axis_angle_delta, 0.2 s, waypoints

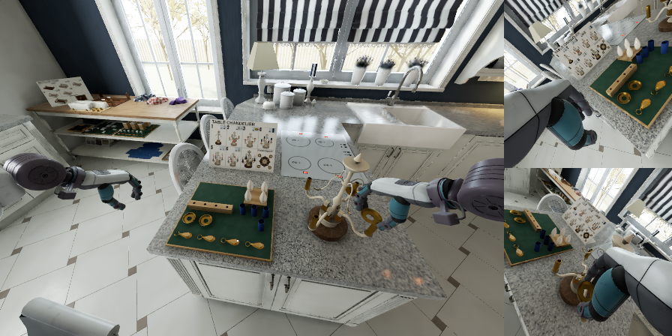R 501 -269 266, 1 1 -100, 84 54 1, 51, tips 22 22 153, 30 92 155, 6 93 154. L 427 559 203, 0 0 -100, -96 26 0, 34, tips 21 -31 153, 30 -85 155, 6 -85 155. Base. Head 13 40. Camera 128 18 696, 75 17 -64, 22 -98 0

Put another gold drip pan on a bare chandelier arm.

right position: 3.0 -5.3 -2.4; rotation: -0.07 0.04 -1.00 8.5; gripper: 3.6; thumb: 0.0 0.6 -0.1; index: 0.0 -0.4 -0.1; middle: 0.0 -0.2 0.0
left position: 0.0 0.0 -0.1; rotation: 0.22 0.97 0.02 0.2; gripper: 3.4; thumb: 0.0 0.0 0.0; index: 0.0 0.1 0.0; middle: 0.0 0.0 0.0
base: 0.0 0.0 0.0
head: -0.1 0.0
